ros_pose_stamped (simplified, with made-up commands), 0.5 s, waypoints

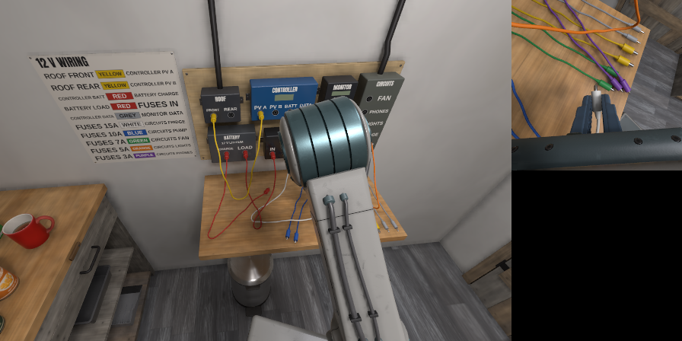R 540 42 955, 23 -52 -82, -64 -72 27, 13. Base. Head 15 43. Camera 4 171 1577, 71 18 -68, 25 -97 0
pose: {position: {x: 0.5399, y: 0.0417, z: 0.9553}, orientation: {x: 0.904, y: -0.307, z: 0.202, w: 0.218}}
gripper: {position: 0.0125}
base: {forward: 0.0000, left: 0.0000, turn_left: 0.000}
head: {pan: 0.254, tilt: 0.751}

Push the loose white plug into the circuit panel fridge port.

pose: {position: {x: 0.5781, y: -0.0163, z: 1.0261}, orientation: {x: 0.912, y: 0.014, z: 0.232, w: 0.339}}
gripper: {position: 0.0000}
